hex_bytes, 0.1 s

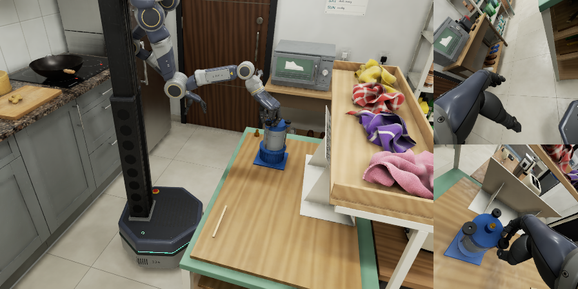R 230 624 1185, 0 100 0, 90 0 -44, 28, tips 15 25 125, 24 68 126, 6 68 125, -10 40 62, -22 39 56. L -115 858 1734, 0 100 0, -97 0 -26, 96, tips 15 12 123, 21 -106 124, 4 -106 125, -13 -107 122, -28 -104 102. Base. Camera 1655, 1 53 85, 100 -2 0

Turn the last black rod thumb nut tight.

80C7FB7FF7EB808578B58800800800800800800800800800800800800800800800800800800800800800000800800800800800800800800800800800800800800800800800800
